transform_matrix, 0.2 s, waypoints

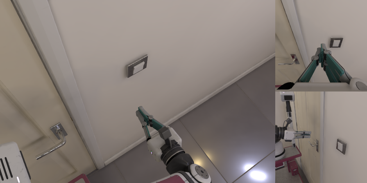R 566 204 1280, 3 96 -26, 100 -3 0, 0. Camera 364 -22 2067, 27 34 -90, 83 -56 4
matrix: 0.007 0.999 0.032 0.566 0.261 -0.032 0.965 0.204 0.965 0.002 -0.261 1.280; gripper: 0.000

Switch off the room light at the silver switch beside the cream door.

matrix: 0.016 0.999 0.047 0.601 0.320 -0.050 0.946 0.231 0.947 0.000 -0.320 1.255
